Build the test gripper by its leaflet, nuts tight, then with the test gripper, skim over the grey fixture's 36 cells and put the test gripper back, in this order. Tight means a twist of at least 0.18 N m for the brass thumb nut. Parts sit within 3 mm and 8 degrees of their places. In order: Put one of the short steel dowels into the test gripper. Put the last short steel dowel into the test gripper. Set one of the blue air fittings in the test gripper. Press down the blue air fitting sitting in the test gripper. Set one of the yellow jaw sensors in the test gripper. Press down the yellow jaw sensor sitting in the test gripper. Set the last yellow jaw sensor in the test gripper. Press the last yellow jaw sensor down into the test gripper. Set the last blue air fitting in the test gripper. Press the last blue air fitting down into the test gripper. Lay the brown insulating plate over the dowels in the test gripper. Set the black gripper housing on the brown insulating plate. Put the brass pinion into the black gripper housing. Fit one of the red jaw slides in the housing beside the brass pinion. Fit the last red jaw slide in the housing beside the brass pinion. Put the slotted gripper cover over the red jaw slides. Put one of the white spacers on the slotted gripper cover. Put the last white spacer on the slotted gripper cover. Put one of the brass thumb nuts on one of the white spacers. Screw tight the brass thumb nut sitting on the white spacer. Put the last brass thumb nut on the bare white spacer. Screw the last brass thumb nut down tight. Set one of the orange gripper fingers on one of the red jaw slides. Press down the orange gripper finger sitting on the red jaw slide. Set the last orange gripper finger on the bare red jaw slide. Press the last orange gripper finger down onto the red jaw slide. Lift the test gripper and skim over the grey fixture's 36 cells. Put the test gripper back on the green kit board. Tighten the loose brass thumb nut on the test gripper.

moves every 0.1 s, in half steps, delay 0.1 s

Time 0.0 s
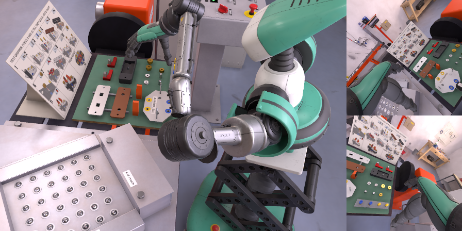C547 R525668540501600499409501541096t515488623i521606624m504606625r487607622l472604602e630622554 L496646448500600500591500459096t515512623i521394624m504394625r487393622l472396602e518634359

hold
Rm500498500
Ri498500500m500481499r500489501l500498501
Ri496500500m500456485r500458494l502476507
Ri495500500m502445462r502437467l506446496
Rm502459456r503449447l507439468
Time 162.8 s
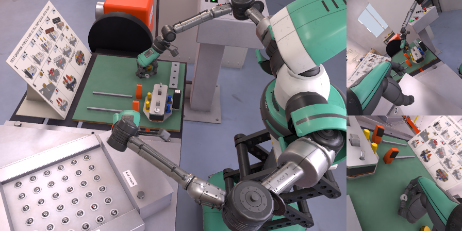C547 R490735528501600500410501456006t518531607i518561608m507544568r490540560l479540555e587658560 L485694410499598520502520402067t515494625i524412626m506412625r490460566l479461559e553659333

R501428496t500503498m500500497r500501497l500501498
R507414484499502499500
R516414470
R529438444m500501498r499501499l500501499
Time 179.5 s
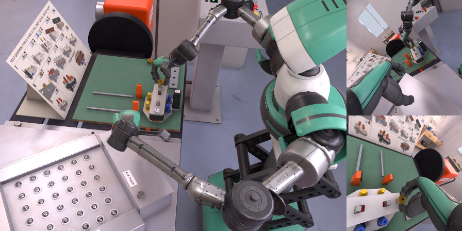C547 R505715499501600499426502567020t512526624i524562625m507561625r490543556l478542551e572653552 L485694410499598520502520402067t515494625i524412626m506412625r490460566l479461559e553658333

R500500500t502495500i500506500m500507500r500499501l500499501
Rm500510500r500497503l500500503
Rt501498500i500504500m500507500r500498506l500499504
R500500500500494500500t501502500l501497504
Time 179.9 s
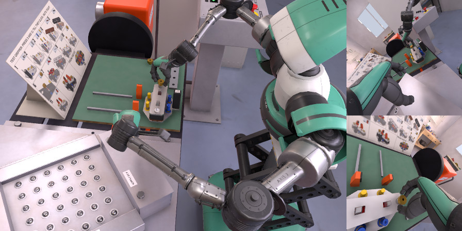C547 R505715499501600499426502567032t514521624i524568625m507569625r490540558l478541553e572653552 L485694410499598520502520402067t515494625i524412626m506412625r490460566l479461559e553658332

R500498500500474500500r500500503l501498504
R501498501500446500500r500500502l501499504
R501500501500416500500r500500502
R501500499499396501500r500500502
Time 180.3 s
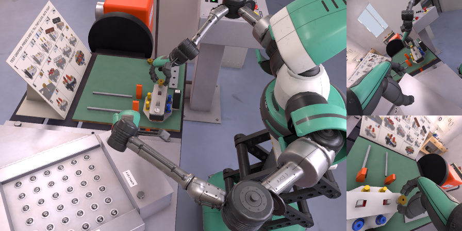C547 R505715499502600500410502544031t515524624i524569625m507570625r490540563l479539558e581655557 L485694410499598520502520402067t515494625i524412626m506412625r490460566l479461559e553659333

R500498500499394501500r500500502l500500501
R500498500499400501500r500500502
R499498499499406501500
R499498499499412501500
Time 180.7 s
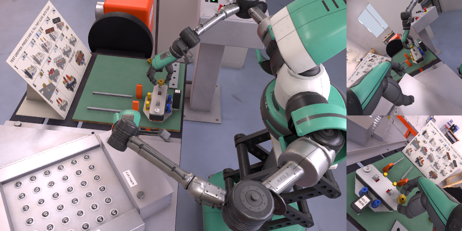C547 R505715498502600501405502470031t515524624i524569625m507570625r490540565l479539559e592658561 L485694410499598520502520402067t515494625i524412626m506412625r490460566l479461559e553659333

R500498500497414500500e493494499
R500498500497412500500
R499496499497410500500
R500500497499404499500
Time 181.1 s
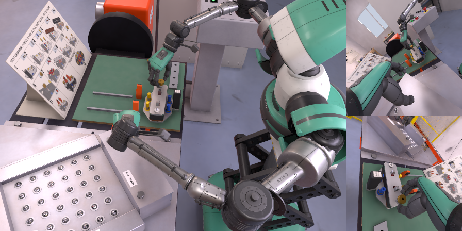C547 R505715498501600501442501419031t515524624i524569625m507570625r490540566l479539559e587657560 L485694410499598520502520402067t515494625i524412626m506412625r490460566l479461559e553659333

R501500499499394499500
R503498497499386499500e417500459
R504498496499382499500
R504498496500382500500e413498440
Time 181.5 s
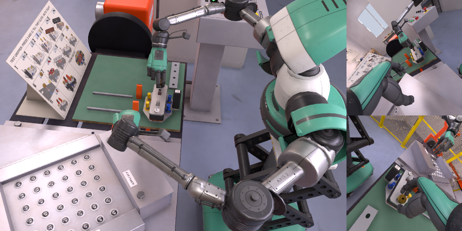C547 R505715498500600500517500402031t515524624i524569625m507570625r490540566l479539559e571657551 L485694410499598520502520402067t515494625i524412626m506412625r490460566l479461559e553658333

R503500497501382499500
R501500499501392499500t500504500i500497500m500496500e431492436
R501500499501414499500
R501498501503442500500t500504500i500497500m500496500
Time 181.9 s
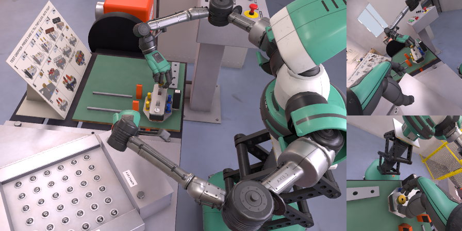C547 R506715497500600499584500445028t515525624i524568625m507568625r490540566l479539559e557657539 L485694410499598520502520402067t515494625i524412626m506412625r490460566l479461559e553658333

R501500501503470500500t500499500i500497500m500496500
R500500500503500500500t500498500i500497500m500496500
R500498500501530499500i500497500m500496500
R501498501501560499500i500497500m500495500
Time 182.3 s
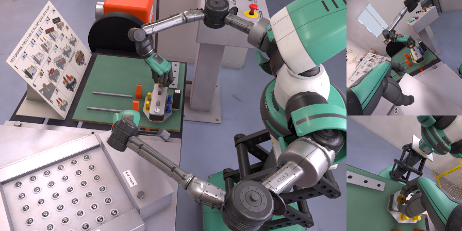C547 R506715497500600500590500457024t515525624i524564625m507563625r490540566l479539559e556657538 L485694410499598520502520402067t515494625i524412626m506412625r490460566l479461559e553659333

R501500501500590500500i500497500m500495500e551500551
R500500503500608500500i500496500m500495500
R499498504500616500500m499500500
R497498503499618501500t500503500i500501500m499498499e587496560
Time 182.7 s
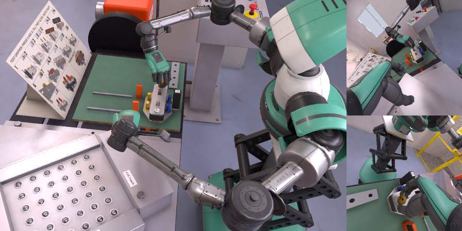C547 R506715497501600501544501410022t515524624i524561625m507561626r490540566l479539559e569658550 L485694410499598520502520402067t515494625i524412626m506412625r490460566l479461559e553659333

R496500504499620501500t501508499i499499500m499495498r500500499l500500499
R497500503499616501500t501513497i499495498m500492497r500500497l501500497
R500500503499604501500t501514497i499493498m500492497
R501498501500594503500r500500497
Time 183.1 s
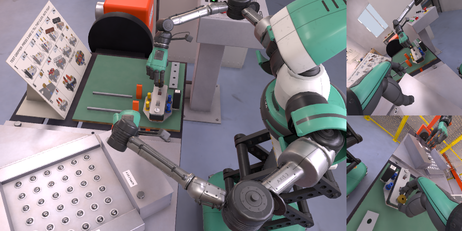C547 R505715498502600501461501408018t515528624i524561625m506559625r490540564l479539558e586657559 L485694410499598520502520402067t515494625i524412626m506412625r490460566l479461559e553659333

R500498500500590503500t502513497i498492498m500491497r500500497l501500498
R500500500500588503500l500500498
R500500500500588503500r500500497l500500498
R501500501500590500500t502514496i499493498r500500497l500500498e493494499
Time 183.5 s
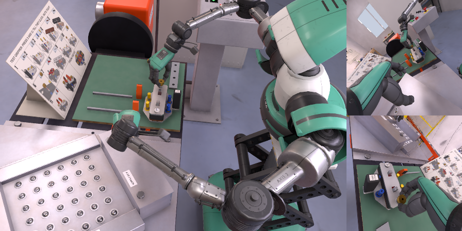C547 R505715498501600500413501451017t515528624i523561625m507559626r490540561l479539555e592657561 L485694410499598520502520402067t515494625i524412626m506412625r490460566l479461559e553659333

R501500501500594500500
R501500499501600499500m499492496r500501498l500501498
R501500499503610500500e421482469
R501500499503602500500t501507498i499497499m500496498 Le500504500
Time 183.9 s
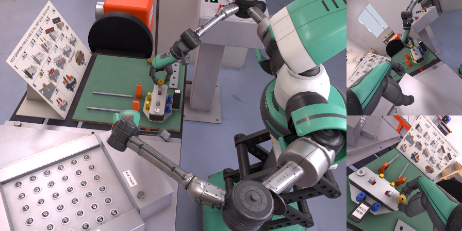C547 R505715499502600499402503521017t514528624i524561626m506559626r490540558l479540553e582655558 L485694410499598520502520402067t515494625i524412626m506412625r490460566l479461559e553658333

R501500499504582501500t501500500i500501500m501500500r500499501l500499501e428484464
R501500499503552500500t500499500m500501500
R500498500503524500500t501499500i500502500m500501500
R500498500501494499500t501498500i500502500m500502500
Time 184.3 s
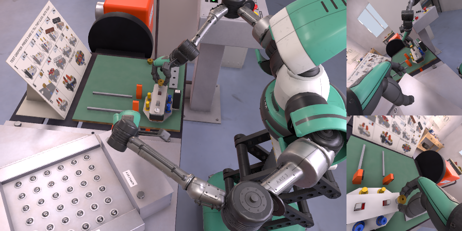C547 R505715499501600499425501566020t513526624i524562626m507560626r491539559l478539553e572653552 L485694410499598520502520402067t515494625i524412626m506412625r490460566l479461559e553659332

R500500497500464500500t501498500i500503500m500503500
R499500499500434500500t501494500i500507500m500511499r500500502l501500502
R500500500500406500500t501497500m500509499l500500503
R500498500500394500500t501500500m500506500r500501504l500499503e583512536
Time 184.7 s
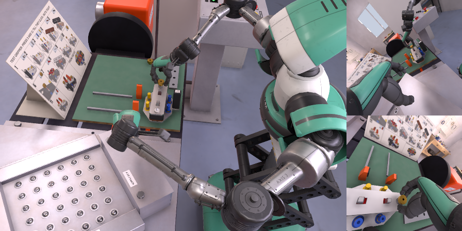C547 R505716498502600500407502537031t515522624i524567626m507567625r491539560l479539554e582656558 L485694410499598520502520402067t515494625i524412626m506412625r490460566l479461559e553659332

R500498500499398501500t500503500m500501500r500501504l500500502
R500498500499404501500r500500502l500500502
R500502500499408501500r499500502l501500502
R499498499499410501500r499500502
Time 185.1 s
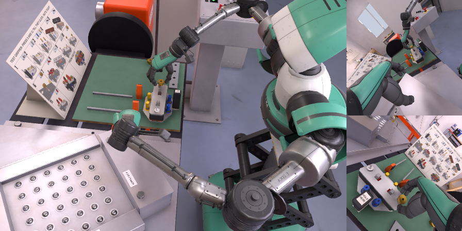C547 R505715498502600501407502465032t515524624i524570626m507571625r491540564l478539557e592657561 L485694410499598520502520402067t515494625i524412626m506412625r490460566l479461559e554659333

R500498500497412500500l500500502
R500498500497410500500e469494491
R500498500497410500500r500500501
R500498497499402499500
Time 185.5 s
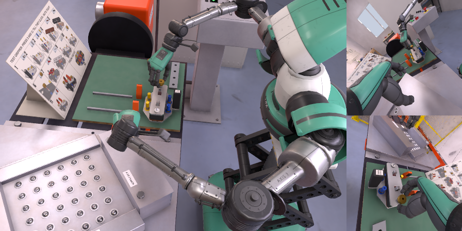C547 R505715498501600501448501415031t515524624i524570626m507571625r490540565l478539560e586657559 L485694410499598520502520402067t515494625i524412626m506412625r490460566l479461559e553659333

R501498496499390499500
R504498496499382499500e411500453
R504498496500382500500
R503500497501382499500e414498436
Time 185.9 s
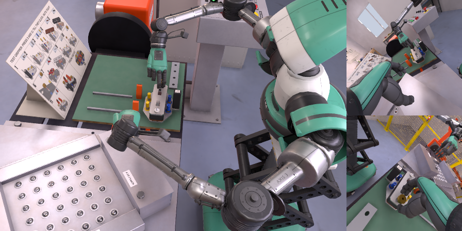C547 R505715498500600500526500403031t515524624i524570626m507571625r490540566l478539560e569657550 L485694410499598520502520402067t515494625i524412626m506412625r490460566l479461559e553659333

R504500499501382499500t500501500i500498500m499499500
R503500497501398499500t500505500i500494500m499495500
R501500499503424497500m500495500e456494453
R501498501503454497500t500504500i500494500m500495500
